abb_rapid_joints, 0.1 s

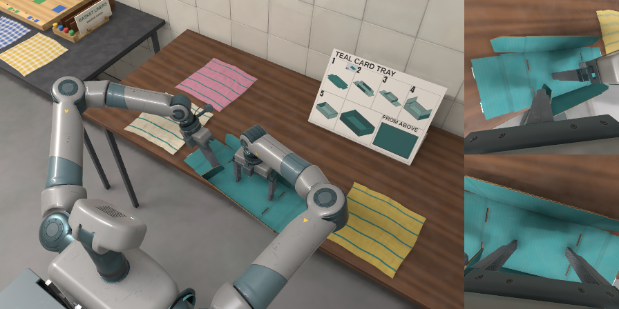R joints 101 15 -102 90 -80 81 -106, 619 -11 15, 1 0 -100, -1 -100 0, 128. L joints 115 43 -117 108 117 -53 43, 597 142 65, 7 -42 -90, -18 -90 40, 0. Torso joints 509. Base. Camera -120 -497 1257, 51 39 -77, 58 -81 -4
T_ROB_R: MoveAbsJ [101.1,15.3,-101.6,90.0,-79.7,81.3,-106.5], vmax, fine, tool0;
T_ROB_R: g_MoveTo 127.7;
T_ROB_L: MoveAbsJ [115.5,43.4,-117.3,107.8,116.7,-53.1,43.5], vmax, fine, tool0;
T_ROB_L: g_MoveTo 0.0;
Set_torso [508.9];
Set_base [0.0,0.0,0.0];

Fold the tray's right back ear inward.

T_ROB_R: MoveAbsJ [100.6,15.0,-102.2,89.9,-80.0,81.2,-106.8], vmax, fine, tool0;
T_ROB_R: g_MoveTo 128.0;
T_ROB_L: MoveAbsJ [115.1,41.4,-115.7,96.2,125.5,-62.4,34.7], vmax, fine, tool0;
T_ROB_L: g_MoveTo 0.5;
Set_torso [507.7];
Set_base [-0.2,0.0,0.0];
